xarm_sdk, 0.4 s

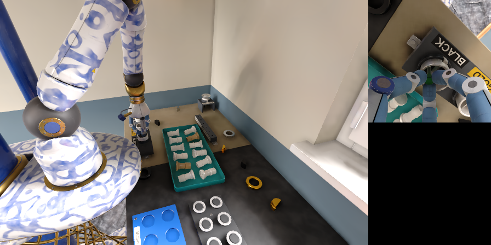R 215 279 888, -1 -4 -100, -33 94 -3, 7, tips 0 -13 146, 10 6 146, -8 5 146. Base. Camera 323 -417 1354, 10 84 -53, 99 -13 -3
arm.set_servo_cartesian([214.6, 279.5, 887.8, -178.3, -1.3, -160.8])
arm.set_gripper_position(40)
arm.move_thumb(0.0, -12.7, 146.0)
arm.move_index(10.3, 5.8, 146.0)
arm.move_middle(-8.3, 4.5, 146.4)
base.move(0.0, 0.0, 0.0)

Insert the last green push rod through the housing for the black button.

arm.set_servo_cartesian([214.9, 279.5, 885.6, -178.3, -1.2, -160.9])
arm.set_gripper_position(0)
arm.move_thumb(0.0, -4.7, 142.1)
arm.move_index(1.8, 0.2, 141.0)
arm.move_middle(1.2, -2.5, 140.4)
